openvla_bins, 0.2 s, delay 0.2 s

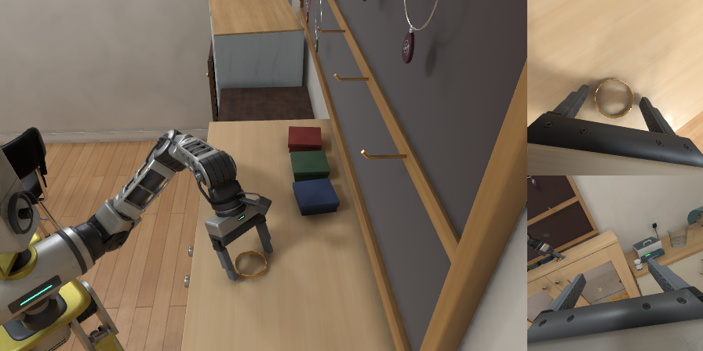R -531 391 608, 99 13 1, -9 74 -67, 110. L -28 175 926, 29 89 34, -71 44 -55, 91. Camera 724, -1 -79 -61

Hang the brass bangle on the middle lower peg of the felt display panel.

128 128 128 128 128 128 255 128 128 128 128 128 128 211
